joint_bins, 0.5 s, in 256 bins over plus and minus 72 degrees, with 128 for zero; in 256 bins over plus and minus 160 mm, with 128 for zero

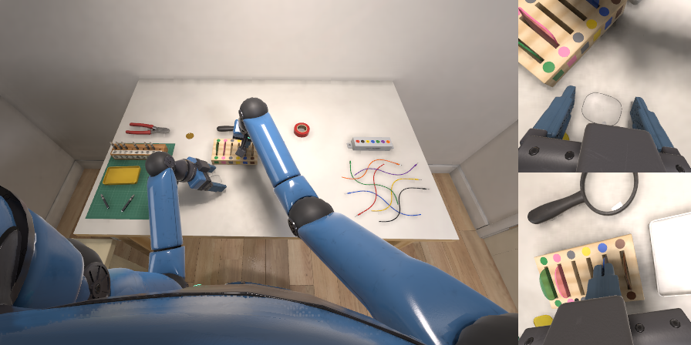R joints -33 40 63 1 -85 30, 622 142 860, 25 19 -95, 8 -98 -17, 2. L joints 19 -1 111 34 -95 -63, 484 222 821, 36 -46 -81, -78 -62 0, 77. Torso joints 627. Camera 98 11 1538, 52 8 -85, 16 -99 0

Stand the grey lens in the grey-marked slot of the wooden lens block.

128 128 127 128 130 128 0 128 128 127 128 129 127 209 128
